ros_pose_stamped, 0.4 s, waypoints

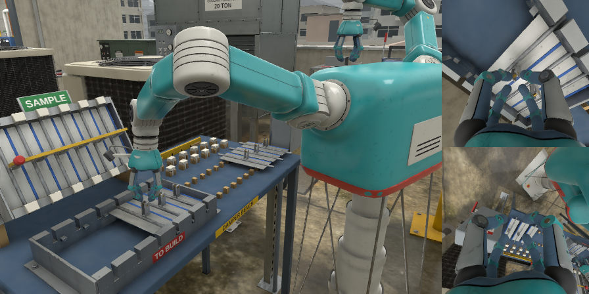R 270 -197 396, 1 0 -100, 0 100 0, 40, tips 0 -27 123, 26 0 123, 0 26 123, -26 0 123. L 266 604 95, -5 13 -99, 94 35 -1, 25, tips 0 20 123, 16 0 121, 0 -19 122, -16 0 122. Base. Camera -448 859 488, 77 -54 -34, -57 -82 -1
right_pose: {position: {x: 0.2700, y: -0.1971, z: 0.3962}, orientation: {x: 0.001, y: 1.000, z: 0.002, w: 0.003}}
right_gripper: {position: 0.0397}
right_thumb: {thumb_x: 0.0000, thumb_y: -0.0267, thumb_z: 0.1231}
right_index: {index_x: 0.0264, index_y: 0.0000, index_z: 0.1230}
right_middle: {middle_x: 0.0000, middle_y: 0.0264, middle_z: 0.1229}
right_ring: {ring_x: -0.0264, ring_y: 0.0000, ring_z: 0.1229}
left_pose: {position: {x: 0.2660, y: 0.6036, z: 0.0948}, orientation: {x: -0.568, y: -0.820, z: -0.037, w: 0.059}}
left_gripper: {position: 0.0248}
left_thumb: {thumb_x: 0.0000, thumb_y: 0.0196, thumb_z: 0.1225}
left_index: {index_x: 0.0159, index_y: 0.0000, index_z: 0.1213}
left_middle: {middle_x: 0.0000, middle_y: -0.0186, middle_z: 0.1223}
left_ring: {ring_x: -0.0163, ring_y: 0.0000, ring_z: 0.1219}
base: {forward: 0.0000, left: 0.0000, turn_left: 0.000}

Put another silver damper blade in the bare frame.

right_pose: {position: {x: 0.2700, y: -0.1973, z: 0.3961}, orientation: {x: 0.001, y: 1.000, z: 0.002, w: 0.002}}
right_gripper: {position: 0.0403}
right_thumb: {thumb_x: 0.0000, thumb_y: -0.0269, thumb_z: 0.1235}
right_index: {index_x: 0.0268, index_y: 0.0000, index_z: 0.1230}
right_middle: {middle_x: 0.0000, middle_y: 0.0268, middle_z: 0.1230}
right_ring: {ring_x: -0.0268, ring_y: 0.0000, ring_z: 0.1230}
left_pose: {position: {x: 0.3203, y: 0.4543, z: 0.1129}, orientation: {x: -0.568, y: -0.821, z: -0.026, w: 0.040}}
left_gripper: {position: 0.0393}
left_thumb: {thumb_x: 0.0000, thumb_y: 0.0266, thumb_z: 0.1235}
left_index: {index_x: 0.0259, index_y: 0.0000, index_z: 0.1234}
left_middle: {middle_x: 0.0000, middle_y: -0.0266, middle_z: 0.1233}
left_ring: {ring_x: -0.0268, ring_y: 0.0000, ring_z: 0.1222}
base: {forward: -0.0001, left: 0.0000, turn_left: 0.000}
